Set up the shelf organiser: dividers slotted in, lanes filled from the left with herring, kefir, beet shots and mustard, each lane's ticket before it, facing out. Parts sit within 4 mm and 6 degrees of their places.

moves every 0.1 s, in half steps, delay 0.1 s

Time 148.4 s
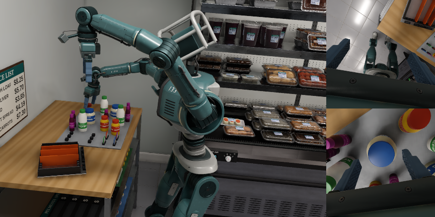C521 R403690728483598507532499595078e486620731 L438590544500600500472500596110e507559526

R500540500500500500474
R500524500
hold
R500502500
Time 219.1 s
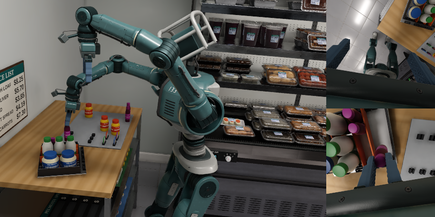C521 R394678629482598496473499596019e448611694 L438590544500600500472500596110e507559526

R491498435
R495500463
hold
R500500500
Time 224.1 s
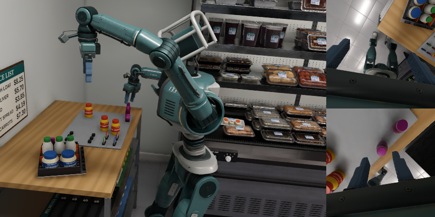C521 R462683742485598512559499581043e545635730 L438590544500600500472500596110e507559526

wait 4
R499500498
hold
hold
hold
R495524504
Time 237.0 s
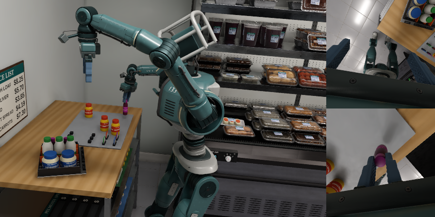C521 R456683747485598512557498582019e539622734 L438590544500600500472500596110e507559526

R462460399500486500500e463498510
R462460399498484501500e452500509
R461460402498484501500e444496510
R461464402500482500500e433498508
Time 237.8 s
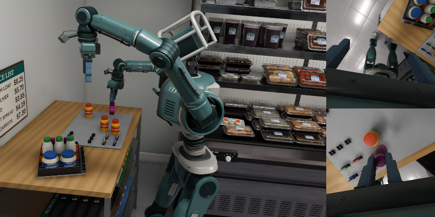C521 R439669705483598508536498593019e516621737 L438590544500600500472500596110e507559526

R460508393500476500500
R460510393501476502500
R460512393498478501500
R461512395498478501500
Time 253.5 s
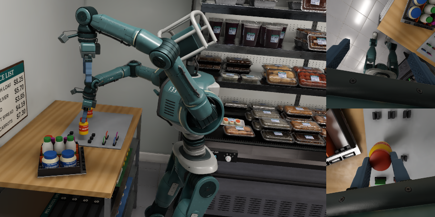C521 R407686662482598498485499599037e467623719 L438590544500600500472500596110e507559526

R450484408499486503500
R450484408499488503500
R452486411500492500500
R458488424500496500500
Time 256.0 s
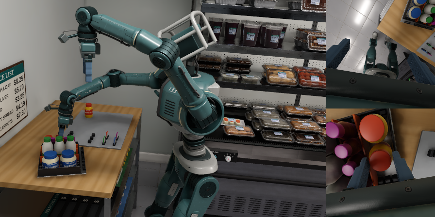C521 R386698629481598496473499596045e445629687 L438590544500600500472500596110e507559526

R503442535500502500500
R507462559500504500500
R509480586500510500500
R510492605500514500500
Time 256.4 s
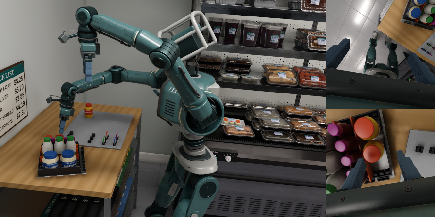C521 R387688636481598496474499597060e447625694 L438590544500600500472500596110e507559526

R511500614501520497500
R513500615501524497500
R513500613500528500500
R511500614500530500500
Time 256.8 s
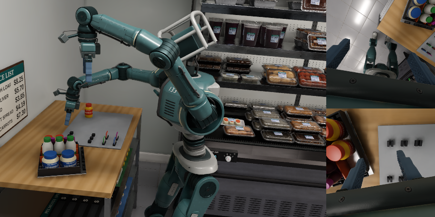C521 R390687662481598499490499599060e459624711 L438590544500600500472500596110e507559526

R511502614500532500500
R513502613502532499500
R513502615502534499500
R511500614500534500500
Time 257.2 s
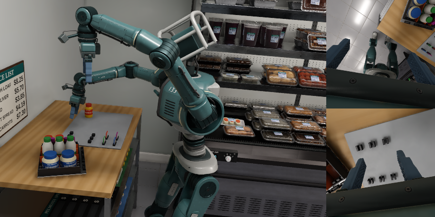C521 R392687682481598503510499600060e466624718 L438590544500600500472500596110e507559526

R511500614500534500500
R511500614500532500500
R513500613499532498500
R513500613500530500500
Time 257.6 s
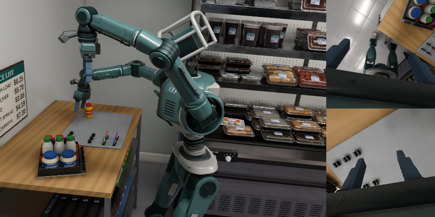C521 R394687706482598508533499594060e475623725 L438590544500600500472500596110e507559526

R511500614502528499500
R511500614502524499500
R512500611500520500500
R511500609500518500500
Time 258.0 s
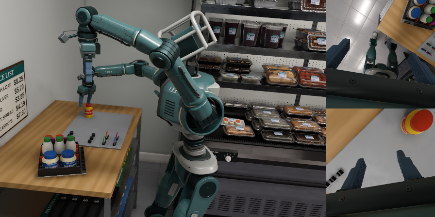C521 R397687729485598511551498586060e479623728 L438590544500600500472500596110e507559526

R509500593e501494502
R506500573500504500500
R503498542
hold
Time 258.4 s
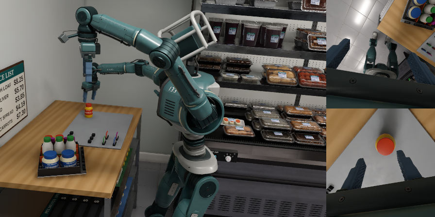C521 R399686749486598512558499581060e480622728 L438590544500600500472500596110e507559526

hold
hold
hold
hold
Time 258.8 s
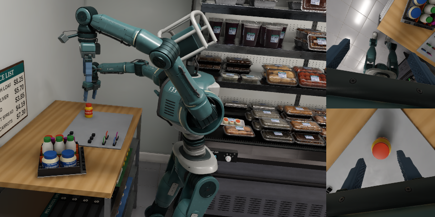C521 R399686751486598512558498581060e479622728 L438590544500600500472500596110e507559526

R495522504
R490544508
R492554507
R495546504503500501472
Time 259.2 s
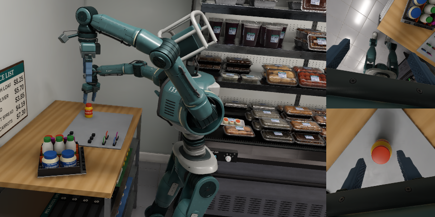C521 R398692752486598512558498581060e478624726 L438590544500600500472500596110e507559526

R498528501
R500512500
hold
hold
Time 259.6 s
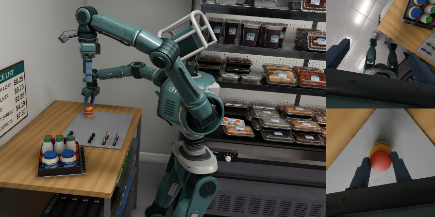C521 R398697752486598513558498581037e476625725 L438590544500600500472500596110e507559526

hold
hold
R500500500498500501494
hold
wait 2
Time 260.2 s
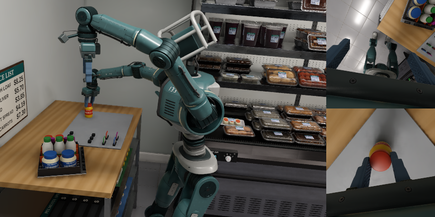C521 R398697752485598513558498581037e476625726 L438590544500600500472500596110e507559526

R501482487
R501464468
R502458437500496500500
R504466409500490500500
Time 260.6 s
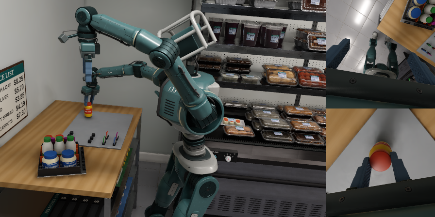C521 R398693748485598513558498581037e478624727 L438590545500600500472500596110e507559526

R504478392500484500500
R504486385500480500500
R505488383500474500500
R505488383500472500500
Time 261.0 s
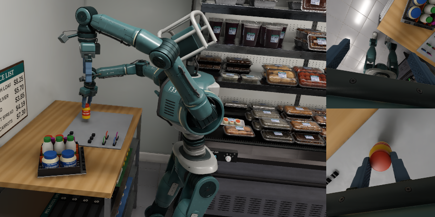C521 R399689725484598511548498588037e481623728 L438590544500600500472500596110e507559526

R505488383498468501500
R505488383497466499500e477498489
R503488383500464500500e470496483
R502488382500464500500e467496480
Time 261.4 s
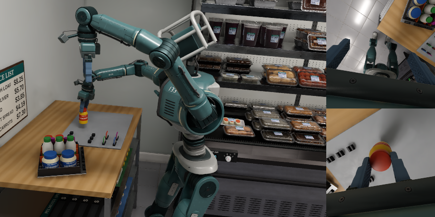C521 R399687701482598506526498596037e478623727 L438590544500600500472500596110e507559526

R504490381500464500500
R505488383500466500500
R506488385500466500500
R505488383498468501500
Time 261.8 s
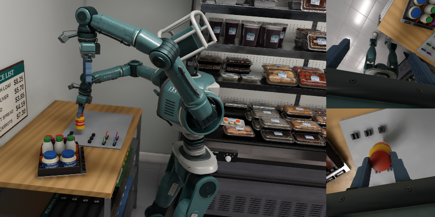C521 R400685677481598502501498600037e471623722 L438590544500600500472500596110e507559526

R505488383498470501500
R505488383500474500500
R504488385500476500500e447492443
R503488388500480500500e450492440
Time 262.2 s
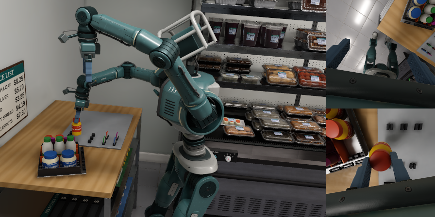C521 R401683650481598497479499598037e458623710 L438590544500600500472500596110e507559526

R504488402498488501500
R503490422
R502494459500500500500
hold
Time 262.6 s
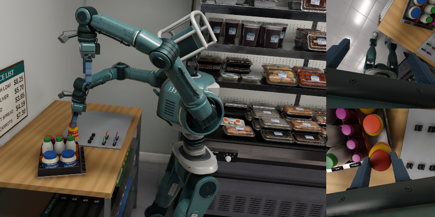C521 R401682634481598496473499596037e451623701 L438590544500600500472500596110e507559526

R500498500
hold
R500500500
R492518497
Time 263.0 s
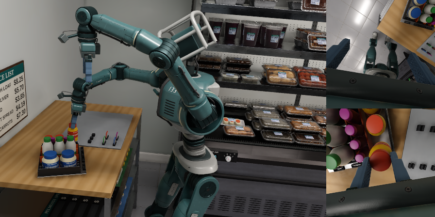C521 R401682633482598496473499596037e450623700 L438590544500600500472500596110e507559526

R483538496
R483556496
R490558497
R497550499501498502500
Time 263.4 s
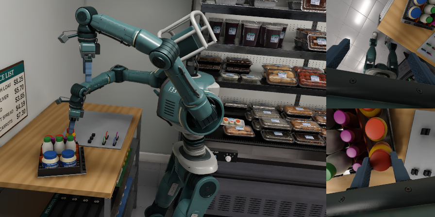C521 R398690633482598496473499596037e449625697 L438590544500600500472500596110e507559526

R500536500
R500520500500500500500
R500508500500500500510
R500502500500500500508
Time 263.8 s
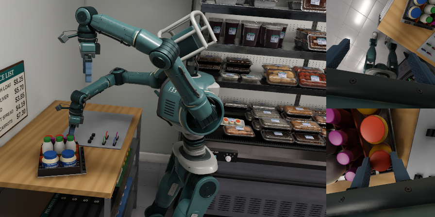C521 R398697633481598496473498596037e449629696 L438590544500600500472500596110e507559526

hold
hold
hold
hold
R505472502
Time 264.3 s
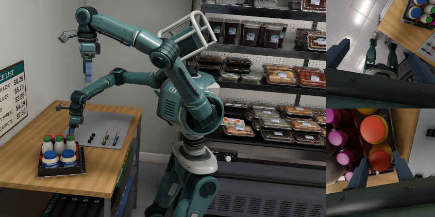C521 R398698633481598496473498596045e449629696 L438590544500600500472500596110e507559526

R513446506500502500500
R526448514500510500500
R540472521499520498475
R545492524497530497500
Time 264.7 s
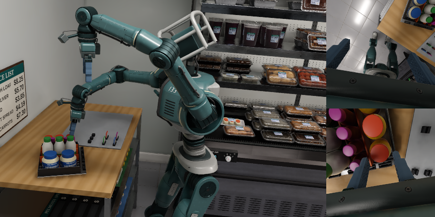C521 R401690634481598497475498597045e450626699 L438590544500600500472500596110e507559526

R543500522496536495500
R539506519496540495500
R536508516496540495500
R534508517498540494500
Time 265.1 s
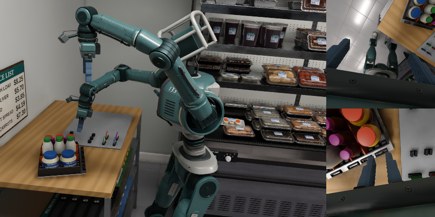C521 R410689638483598499500501600020e454626705 L438590544500600500472500596110e507559526

R532508516498540494500
R529508515497540497500
R529508515497538497500e512498515
R529506515497540497500e512494515
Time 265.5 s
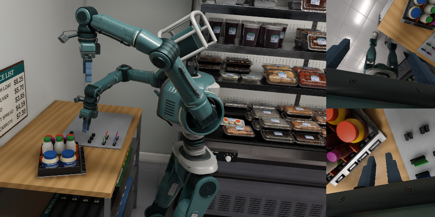C521 R417691642485599502528502596020e457627708 L438590544500600500472500596110e507559526

R528506513496540495500
R528506513496540495500
R526506514498540494500
R526506514499538496500
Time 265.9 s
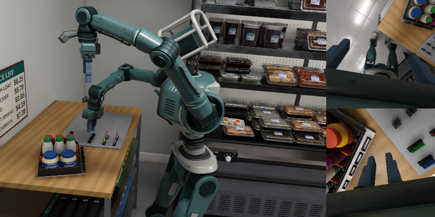C521 R423692645489599503557504582020e460627711 L438590544500600500472500596110e507558526

R526506514497538497500
R526506514497540497500
R526506514496540495500
R526506514496540495500
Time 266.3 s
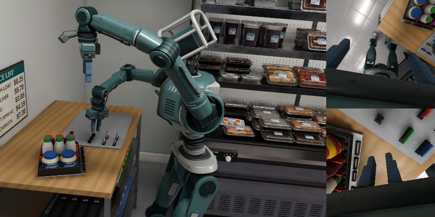C521 R428693647492600504576503565020e462627714 L438590544500600500472500596110e507558526

R529506515496540495500
R531506514497538497500
R532506516499538496500
R532508516498540494500
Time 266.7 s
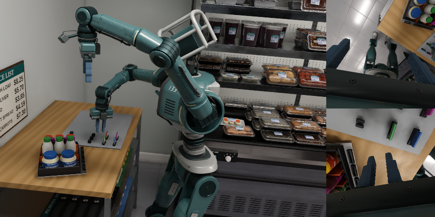C521 R434694650496600503591502541020e465627717 L438590544500600500472500596110e507558526

R534510517496540495500
R539510519497540497500
R543508522497538497500
R548510525497532497500
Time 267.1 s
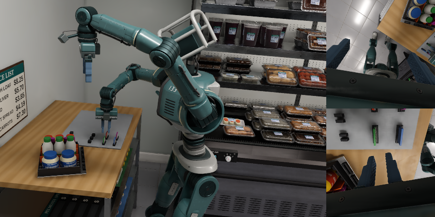C521 R443696655500600502600500510020e472627722 L438590544500600500472500596110e507558526

R548510525499522496500
R534508517499512498500
hold
hold
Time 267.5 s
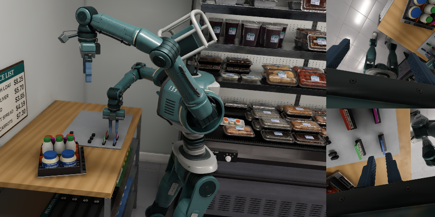C521 R451698658501600501600499496020e477626726 L438590544500600500472500596110e507558526

hold
hold
R503524503
R507546506
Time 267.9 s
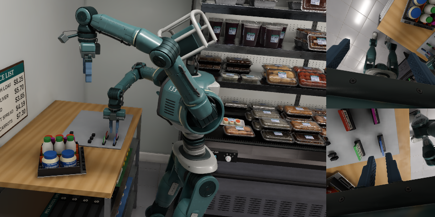C521 R451698658501600501600499496020e477626726 L438590544500600500472500596110e507558526

R507554506
R504546505500500500480
R501530502
R500514500
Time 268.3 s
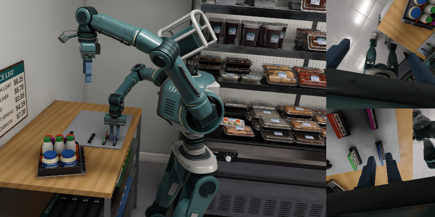C521 R452707660501600501600499496018e477629726 L438590544500600500472500596110e507558526

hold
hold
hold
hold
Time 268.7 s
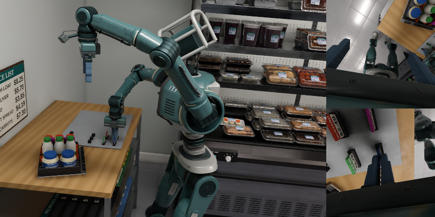C521 R452709660501600501600499496004e477629725 L438590544500600500472500596110e507558526

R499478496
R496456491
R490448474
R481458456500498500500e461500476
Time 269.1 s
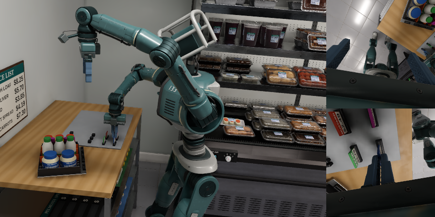C521 R451703658501600501600499496004e477628726 L438590544500600500472500596110e507558526

R469476428497494499500e435510452
R459490409496490500500e421516432
R457498397495484498500e419518421
R458502394493482498500e426516417
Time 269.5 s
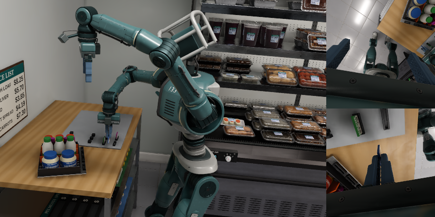C521 R444699643502600499600498501004e465630717 L438590544500600500472500596110e507559526

R456502395492480501500e437516417
R457502397492480501500
R457502397492480501500
R457502397491482499500
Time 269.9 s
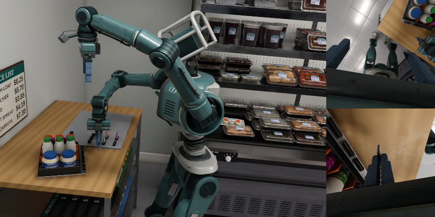C521 R435700621503600495599498515004e451633699 L438590544500600500472500596110e507559526

R457504398492484501500
R459508402494488500500
R464514415496492501500
R473518435498496501500
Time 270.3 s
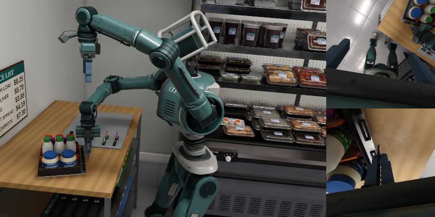C521 R427701600504599490597498526004e444636680 L438590544500600500472500596110e507559526

R485520465
R494516489
R498510501
hold
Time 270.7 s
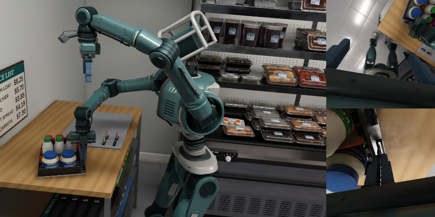C521 R424704594504599490596499527004e442638671 L438590544500600500472500596110e507559526

R501500502
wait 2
R502504499500498500500
R504508499
R502510499
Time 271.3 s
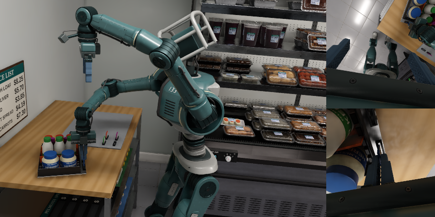C521 R424705594504599490596499527004e442639671 L438590544500600500472500596110e507559526

R500508500
R499508503
R499506503503500501500
R500506500510500503500
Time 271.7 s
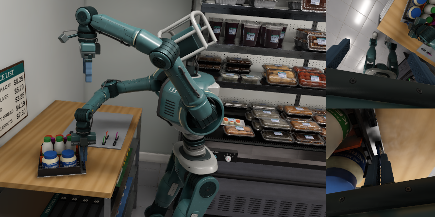C521 R424707594504599490596499528004e442639671 L438590544500600500472500596110e507559526

R501508497514500503500
R501512497514500503500
R500512496512500504500
R499508498
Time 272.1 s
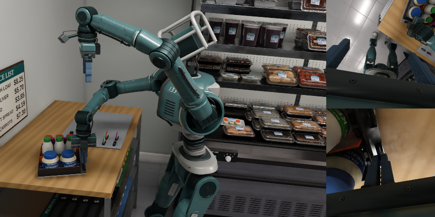C521 R424708594502600498596499528004e442639666 L438590544500600500472500596110e507559526

hold
hold
R502502499500500500510
hold
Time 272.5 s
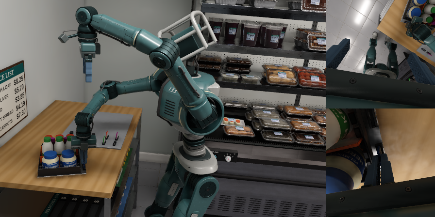C521 R424709593501600501596499528004e442639664 L438590544500600500472500596110e507559526

hold
R500500500
hold
hold
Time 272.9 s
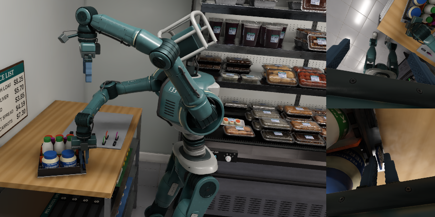C521 R424709593501600501596499528014e442639664 L438590544500600500472500596110e507559526

R500498500500500500486
R498498501
hold
hold
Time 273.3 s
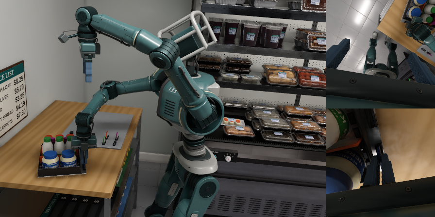C521 R424709593501600501596499528004e442639664 L438590544500600500472500596110e507559526

hold
R500500500500502500510
hold
hold
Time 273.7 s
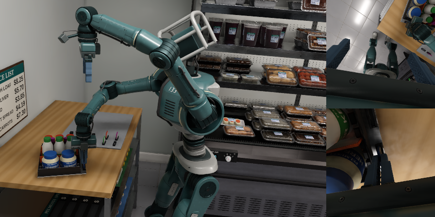C521 R424709593501600501596499527006e442639664 L438590544500600500472500596110e507559526

hold
hold
hold
R501472504
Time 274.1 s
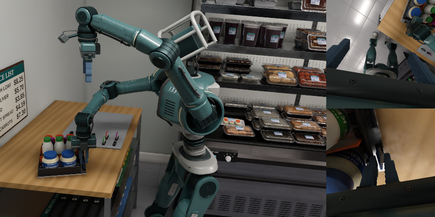C521 R424709593501600501596499527014e442639664 L438590544500600500472500596110e507559526

R502446512500500500506
R504442533
R510458556497502499500
R515476580490508497500
